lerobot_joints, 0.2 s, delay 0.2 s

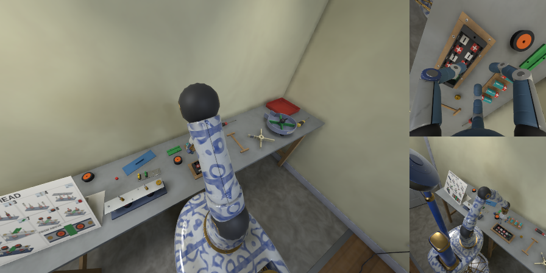R joints -1 30 -16 116 15 37 -32, 462 -86 126, 0 1 -100, 99 12 0, 50, tips 0 -33 146, 28 16 146, -28 17 146. Torso joints 580. Base. Camera 10 113 804, 59 -32 -74, -48 -88 0
{"j1.pos": -1.0, "j2.pos": 29.5, "j3.pos": -16.4, "j4.pos": 115.7, "j5.pos": 14.7, "j6.pos": 37.0, "j7.pos": -31.8, "grip.pos": 35, "thumb_x.pos": 0.0, "thumb_y.pos": -33.1, "thumb_z.pos": 146.3, "index_x.pos": 28.0, "index_y.pos": 16.5, "index_z.pos": 146.2, "middle_x.pos": -28.3, "middle_y.pos": 16.8, "middle_z.pos": 146.3, "t1.pos": 580.5, "forward.pos": 0.0, "left.pos": 0.0, "turn_left.pos": 0.0}

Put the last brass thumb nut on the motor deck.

{"j1.pos": 13.7, "j2.pos": 36.8, "j3.pos": -13.5, "j4.pos": 104.8, "j5.pos": 13.3, "j6.pos": 40.0, "j7.pos": -56.2, "grip.pos": 35, "thumb_x.pos": 0.0, "thumb_y.pos": -33.2, "thumb_z.pos": 146.2, "index_x.pos": 28.2, "index_y.pos": 16.7, "index_z.pos": 146.2, "middle_x.pos": -28.5, "middle_y.pos": 16.8, "middle_z.pos": 146.2, "t1.pos": 580.7, "forward.pos": 0.0, "left.pos": 0.0, "turn_left.pos": 0.0}
